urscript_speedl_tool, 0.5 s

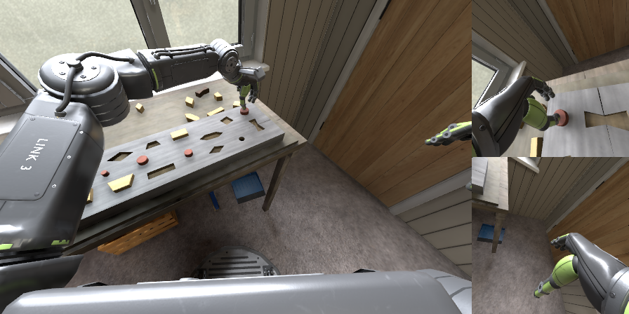R 457 265 201, 0 100 1, 12 -1 99, 96, tips 15 -12 123, 21 106 124, 4 106 125, -13 107 122, -28 104 102. L 46 342 545, 4 100 6, -57 7 -82, 37, tips 15 -22 124, 24 -73 126, 6 -74 125, -10 -41 65, -21 -39 59. Base. Head -2 51. Camera 425, 0 78 63, 100 0 0

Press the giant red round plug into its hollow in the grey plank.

speedl(in_tool([-0.001, -0.003, -0.001, 0.00, 0.00, 0.00]), a=5) # right
rq_move(0) # right
set_thumb([0.000, 0.000, 0.000]) # right
set_index([0.000, 0.000, 0.000]) # right
set_middle([0.000, 0.000, 0.000]) # right
set_ring([0.000, 0.000, 0.000]) # right
set_little([0.000, 0.000, 0.000]) # right
speedl(in_tool([0.005, 0.015, 0.034, 0.00, 0.00, 0.00]), a=5) # left
rq_move(148) # left
set_thumb([-0.001, 0.005, 0.002]) # left
set_index([0.000, 0.000, 0.000]) # left
set_middle([0.000, 0.000, 0.000]) # left
set_ring([0.000, 0.002, 0.002]) # left
set_little([0.000, 0.000, 0.000]) # left
set_base([0.000, 0.000, 0.000])
set_head([0.00, 0.00])
